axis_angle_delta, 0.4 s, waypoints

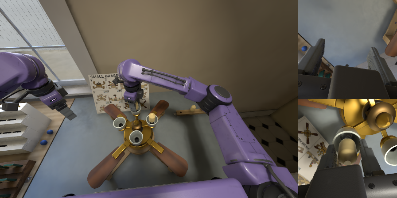R 460 38 255, 0 0 -100, -94 34 0, 44. L 410 329 311, 0 0 -100, -70 -72 0, 81. Base. Camera 129 -7 669, 66 -6 -75, -9 -100 0

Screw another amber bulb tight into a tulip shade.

right position: 0.0 0.0 0.0; rotation: -0.01 0.00 1.00 46.8
left position: 0.0 0.0 0.0
base: 0.0 0.0 0.0
